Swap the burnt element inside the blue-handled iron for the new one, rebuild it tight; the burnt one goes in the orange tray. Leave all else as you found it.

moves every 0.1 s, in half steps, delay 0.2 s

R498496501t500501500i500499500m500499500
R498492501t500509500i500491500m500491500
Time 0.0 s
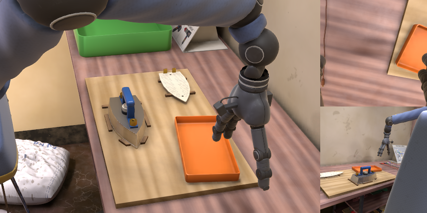C532 R557665459499600500462500593152t500408677i515590678m485590678e478544389

R498484501t500512500i500488500m500488500
R496484501t500511499i500489499m500489499
Rt500508499i500490499m500490499
R498496501t500507500i500489500m500489500
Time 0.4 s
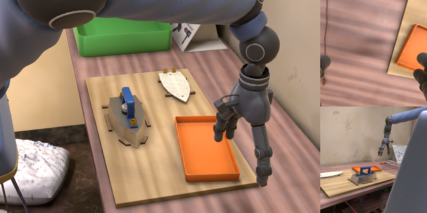C532 R556663460499600500462500593136t500420677i515578678m485578678e477543389

Rt500506500i500488500m500488500
Rt500506500i500488500m500488500
Rt500507500i500488500m500488500
Rt500508500i500488500m500488500
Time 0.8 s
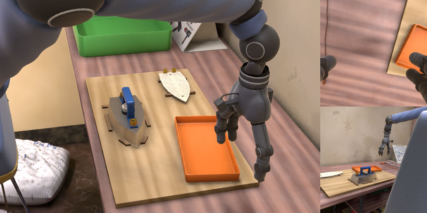C532 R557663460499600500462500593114t500428677i515565678m485565678e477543390

R496494501t500508500i500488500m500488500
Rt500509500i500488500m500488500
R495494503t500509500i500488500m500488500
Rt500510500i500488500m500488500
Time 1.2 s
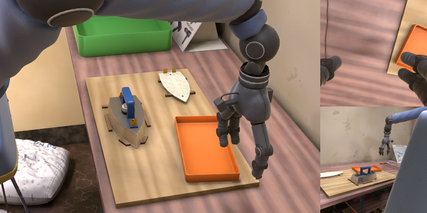C532 R556662460499600500462500593093t500436677i515552678m485552678e477543390

Rt500510500i500488500m500488500
Rt500510500i500488500m500488500
Rt500512500i500488500m500488500
Rt500512500i500495500m500495500
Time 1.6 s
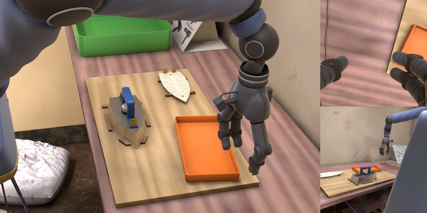C532 R556662460499600500462500593067t500448677i515538678m485538678e477542390

Rt500512500i500495500m500495500
Rt500512500i500496500m500496500
R496498499i500499500m500499500
R496496499t500509498i500492498m500492498
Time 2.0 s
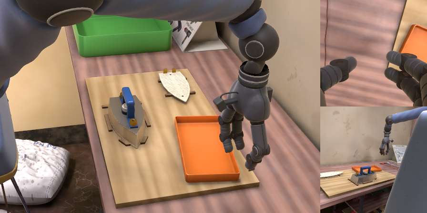C532 R556662460499600500462500593044t500462677i515529678m485529678e477542390

R499496498t500504500i500499500m500499500
R499494498500500498500t500508498i500494499m500494499
R497494495502502499500t500499501i500502501m500502501
R497494493t500500501
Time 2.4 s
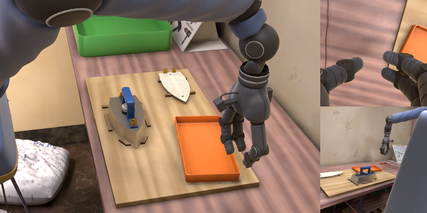C532 R556662459499600500462500593031t500471676i515525677m485525677e477543389

R498494491t500498501
R497492493502502499500
R497492493
R496492489502502499500e491506486
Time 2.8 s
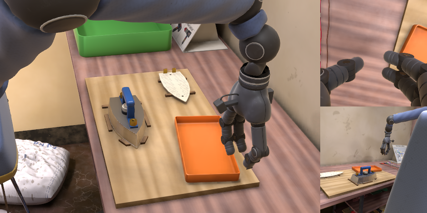C532 R556661457500600502463498593031t500472677i515526678m485526678e475544386

R497492487502502499500e489506485
R497492487503502497500e488508481
R497492487503502497500e489512479
R499490487505502497500e489512479
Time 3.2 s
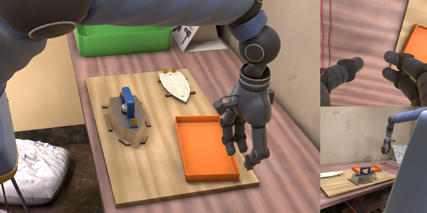C532 R556660455501600504464497593031t500472677i515526678m485526678e473544384

R497492487504504499500
R497492485504504499500
R496492483505502497500
R496492483505502497500
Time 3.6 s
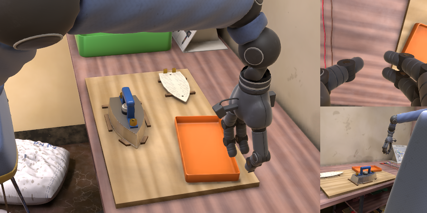C532 R556659452503600507466495594031t500472677i515526678m485526678e470546380

R496492483505504497500e483516475
R497492485505504497500e483514477
R495492485507502497500e482518473
R496494483507502497500e483522469
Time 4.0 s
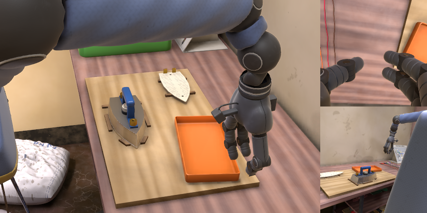C532 R556658448505599510468492595031t500472677i515526678m485526678e466549374

R496496481507504497500e483524469
R496496483507504497500
R495494485507502497500
R495494486507502497500
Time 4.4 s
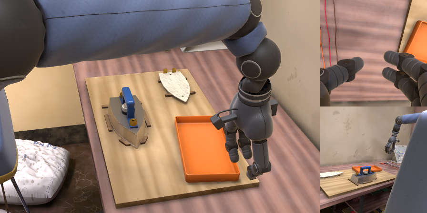C532 R556658445507599515470487595031t500472677i515526678m485526678e461552369

R495496485509502498500
R495498486509502496500e481534467
R495500486509504496500e481532469
R495498488509504496500
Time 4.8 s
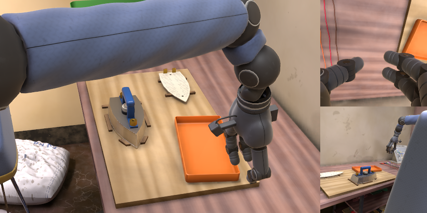C532 R556658441509597522471481594031t500472677i515526678m485526678e456560360

R496500491509502498500
R498500491509500498500
R497502493509502498500
R497502495511502496500
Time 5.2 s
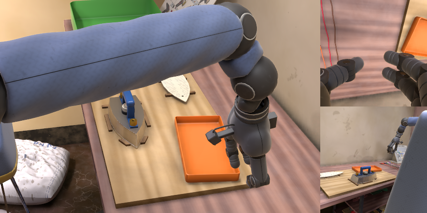C532 R556658439511595528473475593031t500472677i515526678m485526678e453566354

R497504497511500496500
R496504499511500496500
R498504501511500496500
R497504503511500496500
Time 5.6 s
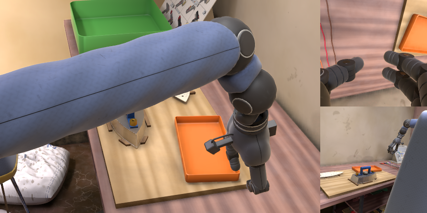C532 R556659438513593535473469591031t500472677i515526678m485526678e450574350

R499504506511500496500
R500504510511498496500
R501504513511498496500e498550481
R501504515511498496500e504554484
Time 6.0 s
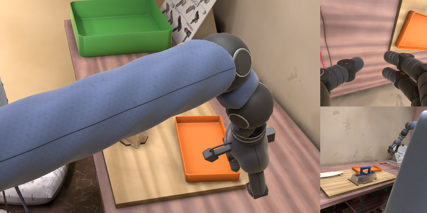C532 R556661439516589544471462588031t500472677i515526678m485526678e448585344

R500504518511498496500e502558482
R501504523511496496500e506556485
R502502525511496496500e507552487
R504502528513496497500e509554490
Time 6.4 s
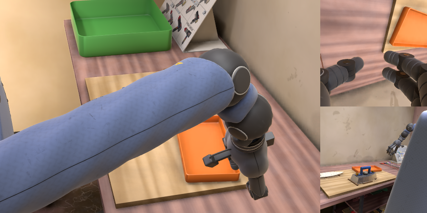C532 R556662442517585550469456584031t500472677i515526678m485526678e448593341

R503502530513496497500e509554490
R502502533511494496500e514552493
R503498538511494496500e517550496
R502498542511494496500e519550498
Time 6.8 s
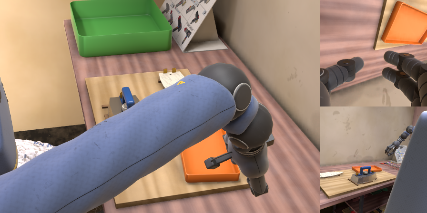C532 R558663449517579559465449579031t500472677i515526678m485526678e451607338

R504496544512494495500e518550500
R504496546512492495500e520544503
R503494548512492495500e521542505
R503492550511492496500e525540506
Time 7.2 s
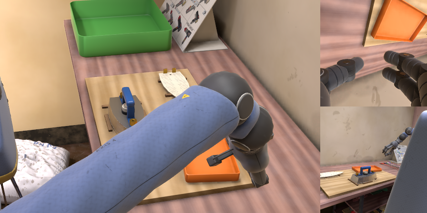C532 R559663457516574565460445573031t500472677i515526678m485526678e454616338

R500490553509492496500e527534508
R499490555509490496500e531532509
R497494557509488496500
R494492558507488496500
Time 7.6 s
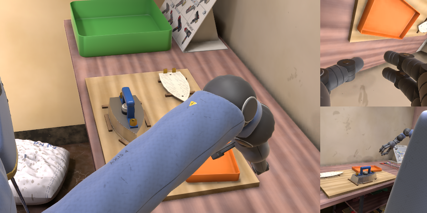C532 R559662468514569571454441567031t500472677i515526678m485526678e461625340

R490494559507488496500
R488496561507486496500
R486498560505484497500e535518518
R483498562503484497500e538512521
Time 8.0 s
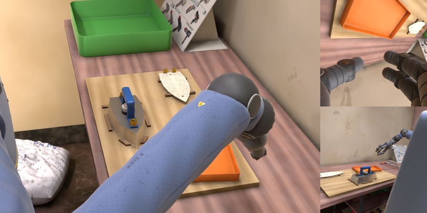C532 R559661480509565576447439559031t500472677i515526678m485526678e469633344

R480496567503482497500e541510526
R474500574501480496500e550512530
R476498568501482496500e549510528
R476498560501482496500e543508527
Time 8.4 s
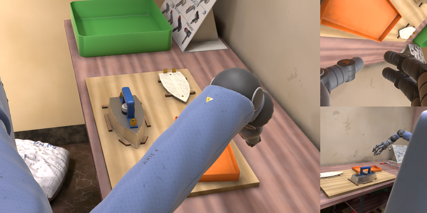C532 R555662493502563578439439551031t500472677i515526678m485526678e477636349

R474498558499482496500e540504530
R472496559499482496500e542500530
R472494559499482496500e544496531
R472494557497482495500e541494534
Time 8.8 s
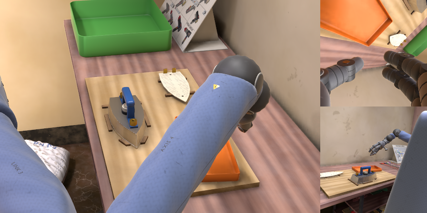C532 R550662505493563577431441543031t500472677i515526678m485526678e487638356

R471492555497482493500e540490532
R469494552497482493500e540488532
R468494550496482493500e537482533
R468494550496482493500e537478533
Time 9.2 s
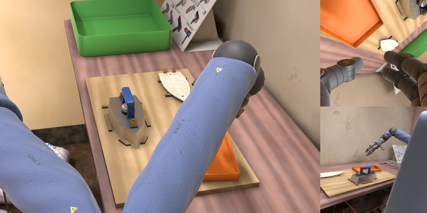C532 R544661518485565574423445533031t500472677i515526678m485526678e498636365

R468492548495482495500e537480535
R469490546493482494500e538474538
R469492542494482492500e532472536
R470488540494484490500e527464533
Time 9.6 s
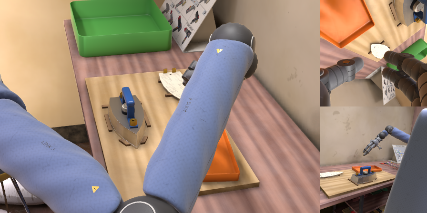C532 R538661526479568570418449525031t500472677i515526678m485526678e505632371

R469492536492484492500e529466534
R469492534492484492500e528466539
R472494532492484492500e525462535
R472492530492484492500e523460534
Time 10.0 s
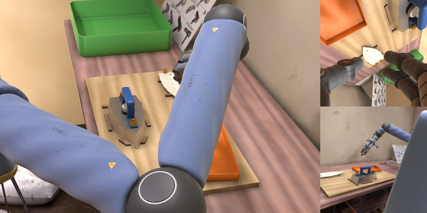C532 R532659535475574563412456517031t500472677i515526678m485526678e513623381

R473492527492486492500e519460533
R474494523492486492500e515456532
R477494519490486491500e515454532
R477494519490486491500e513454530
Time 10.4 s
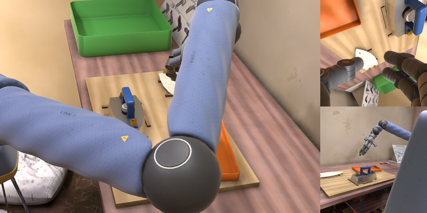C532 R527659540473578557408461510031t500472677i515526678m485526678e517617387

R477494517490488491500e511454531
R480494514490488491500e508454529
R481492512490488489500e506454528
R483494510490488489500e504452528
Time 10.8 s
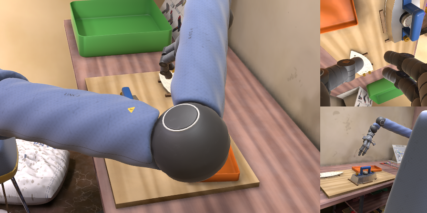C532 R523658543473584547405468503031t500472677i515526678m485526678e520604396

R484494508490490491500e502452527
R485494505490492491500e499454529
R485494503490492491500e497454522
R487492501490490491500e496452524
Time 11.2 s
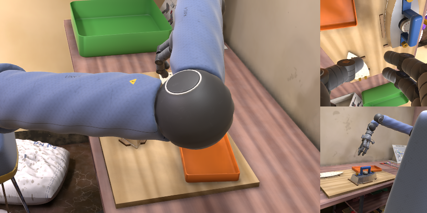C532 R520658544475588540404473498031t500472677i515526678m485526678e521596401

R489492502490492491500e496454526
R492492500490492491500e494454525
R492494498490492491500e493456523
R493492496490494491500e491456522
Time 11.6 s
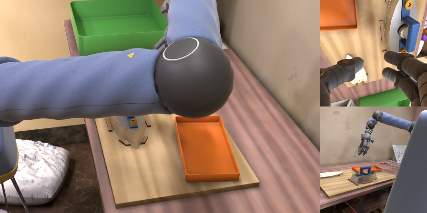C532 R518657544479592532402480493031t500472677i515526678m485526678e520583408

R493492496490494491500e489458520
R493492494490494491500e489460520
R496492493490496491500e488460518
R497490493490496491500e488460518
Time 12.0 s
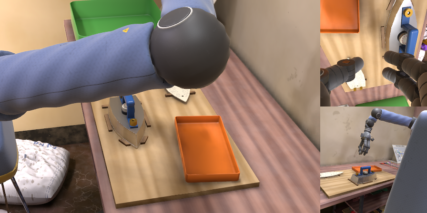C532 R518656543483596524402485490031t500472677i515526678m485526678e518573412

R497490493491496494500e486462515
R497492493491496494500e486466515
R498492491491496494500e486466515
R498490491491496494500e485468513
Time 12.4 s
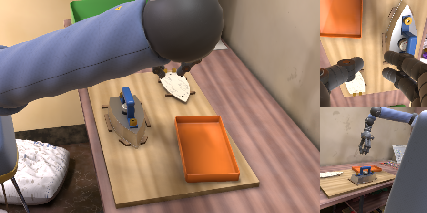C532 R518655541486597518401488488031t500472677i515526678m485526678e516567415

R498490491491498494500e485468511
R498490491492498492500e487472511
R498490491493498494500e488474509
R498492491493498494500e486476509
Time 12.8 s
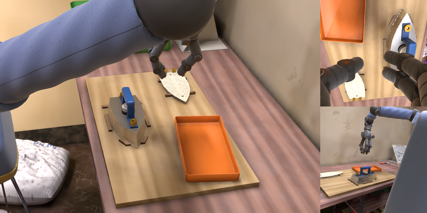C532 R518653539491599512401492487031t500472677i515526678m485526678e512559419

R500492492493498494500e486476509
R500490492493498494500e488478509
R498490491495498497500e488480505
R497492493495498497500e488482505
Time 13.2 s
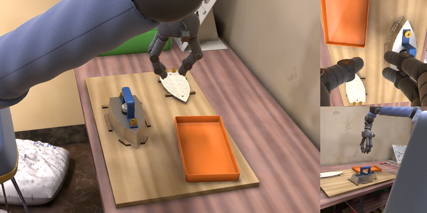C532 R519652536494600507401496485031t500472677i515526678m485526678e509553421

R499492494495500495500e490484506
R499492494495500495500e490486506
R499492494e489486504
R499492496497500497500e493490503
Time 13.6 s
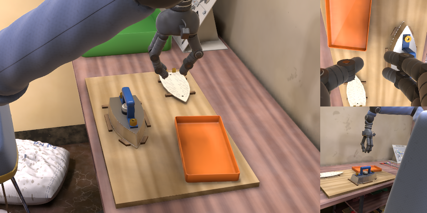C532 R519651534497600504401498485031t500472677i515526678m485526678e506549423

R499492496497500497500e495492503
Re495494503
R497496497496500499500
R497494497
